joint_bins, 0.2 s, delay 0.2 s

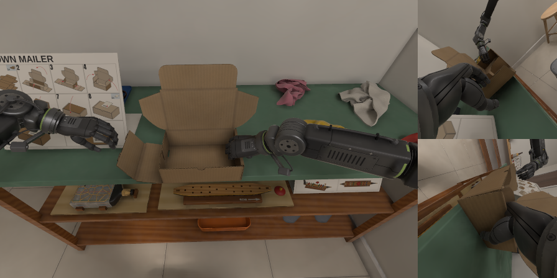R joints 76 53 -91 112 77 -35 -41, 515 -102 22, 49 4 -87, -2 100 3, 6, tips 12 31 104, 18 50 104, 4 49 105, -10 52 102, -23 51 91. L joints 60 66 -57 85 -48 76 97, 498 279 95, 10 -33 -94, 3 94 -33, 40, tips 13 -13 105, 17 -65 105, 3 -66 105, -10 -66 102, -23 -67 91. Torso joints 596. Base. Head -2 45. Camera 133 -1 489, 70 -2 -71, -3 -100 0

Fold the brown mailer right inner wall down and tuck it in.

128 128 128 128 128 128 128 0 128 128 128 128 128 128 128 128 128 128 128 128 128 128 128 127 128 127 127 128 127 127 127 128 128 128 128 128 128 128 128 128 128 128 128 128 128 128 128 128 128 128 128 128
